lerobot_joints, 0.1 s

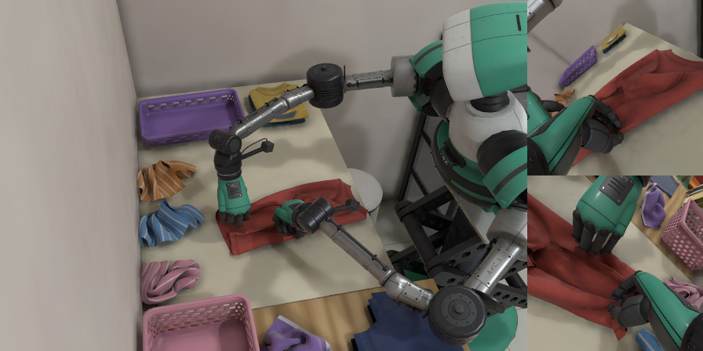R joints 97 17 -84 52 98 -81 -62, 634 -89 787, 1 -33 -94, -8 94 -33, 0, tips 15 43 122, 20 57 125, 5 55 124, -13 51 122, -27 54 110. L joints 77 38 -71 102 85 -57 -26, 501 -9 777, 2 -6 -100, -16 99 -6, 6, tips 15 -36 124, 21 -58 125, 4 -58 125, -12 -59 121, -28 -61 109. Torso joints 149. Base. Camera 746 785 1772, -14 -71 -69, -98 20 0
{"right_j1.pos": 96.8, "right_j2.pos": 17.4, "right_j3.pos": -83.8, "right_j4.pos": 51.7, "right_j5.pos": 97.7, "right_j6.pos": -80.6, "right_j7.pos": -61.8, "right_grip.pos": 0, "right_thumb_x.pos": 14.9, "right_thumb_y.pos": 43.1, "right_thumb_z.pos": 122.1, "right_index_x.pos": 20.2, "right_index_y.pos": 56.9, "right_index_z.pos": 125.1, "right_middle_x.pos": 4.6, "right_middle_y.pos": 55.0, "right_middle_z.pos": 123.6, "right_ring_x.pos": -12.6, "right_ring_y.pos": 51.4, "right_ring_z.pos": 121.7, "right_little_x.pos": -27.4, "right_little_y.pos": 53.8, "right_little_z.pos": 109.6, "left_j1.pos": 76.9, "left_j2.pos": 37.5, "left_j3.pos": -71.5, "left_j4.pos": 101.6, "left_j5.pos": 85.0, "left_j6.pos": -57.5, "left_j7.pos": -25.6, "left_grip.pos": 7, "left_thumb_x.pos": 14.8, "left_thumb_y.pos": -36.2, "left_thumb_z.pos": 124.4, "left_index_x.pos": 21.1, "left_index_y.pos": -57.6, "left_index_z.pos": 125.3, "left_middle_x.pos": 3.9, "left_middle_y.pos": -57.7, "left_middle_z.pos": 125.3, "left_ring_x.pos": -12.1, "left_ring_y.pos": -58.6, "left_ring_z.pos": 121.5, "left_little_x.pos": -27.9, "left_little_y.pos": -60.6, "left_little_z.pos": 109.4, "t1.pos": 148.6, "forward.pos": 0.0, "left.pos": 0.0, "turn_left.pos": 0.0}

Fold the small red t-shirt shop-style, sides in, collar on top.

{"right_j1.pos": 96.8, "right_j2.pos": 17.5, "right_j3.pos": -83.8, "right_j4.pos": 51.7, "right_j5.pos": 97.8, "right_j6.pos": -80.6, "right_j7.pos": -61.8, "right_grip.pos": 0, "right_thumb_x.pos": 17.8, "right_thumb_y.pos": 58.0, "right_thumb_z.pos": 115.9, "right_index_x.pos": 19.7, "right_index_y.pos": 44.0, "right_index_z.pos": 120.1, "right_middle_x.pos": 4.8, "right_middle_y.pos": 52.1, "right_middle_z.pos": 122.4, "right_ring_x.pos": -12.6, "right_ring_y.pos": 51.9, "right_ring_z.pos": 121.7, "right_little_x.pos": -27.8, "right_little_y.pos": 54.4, "right_little_z.pos": 109.6, "left_j1.pos": 76.8, "left_j2.pos": 37.4, "left_j3.pos": -71.6, "left_j4.pos": 101.4, "left_j5.pos": 84.9, "left_j6.pos": -57.5, "left_j7.pos": -25.7, "left_grip.pos": 8, "left_thumb_x.pos": 14.7, "left_thumb_y.pos": -36.5, "left_thumb_z.pos": 124.3, "left_index_x.pos": 20.9, "left_index_y.pos": -58.2, "left_index_z.pos": 125.3, "left_middle_x.pos": 3.4, "left_middle_y.pos": -59.6, "left_middle_z.pos": 125.5, "left_ring_x.pos": -12.1, "left_ring_y.pos": -59.1, "left_ring_z.pos": 121.5, "left_little_x.pos": -27.8, "left_little_y.pos": -61.1, "left_little_z.pos": 109.4, "t1.pos": 148.5, "forward.pos": -0.1, "left.pos": 0.0, "turn_left.pos": 0.0}
